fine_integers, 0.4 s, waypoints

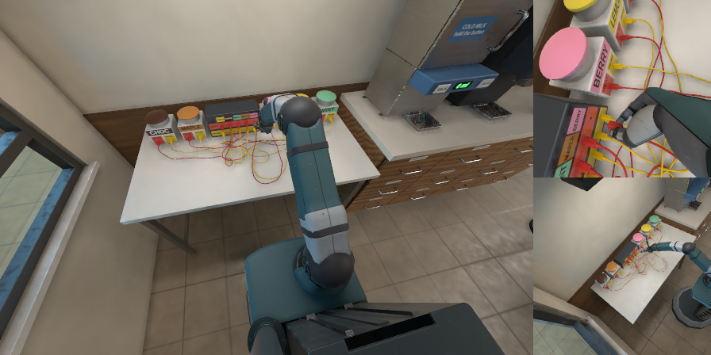R 789 47 95, 69 54 -49, 1 -68 -73, 1, tips 17 36 124, 17 59 125, 7 45 62. Base. Head -12 55. Camera 11 158 733, 56 -12 -82, -21 -98 0
78902,4686,9535,-21788,3627,-8762,69,1730,3647,12357,1671,5917,12507,689,4515,6209,0,0,0,-2106,9589

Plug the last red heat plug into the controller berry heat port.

80458,4375,8863,-21748,3862,-8797,0,1882,5197,11757,1871,4167,11807,687,4521,6207,-7,0,-3,-2080,9575
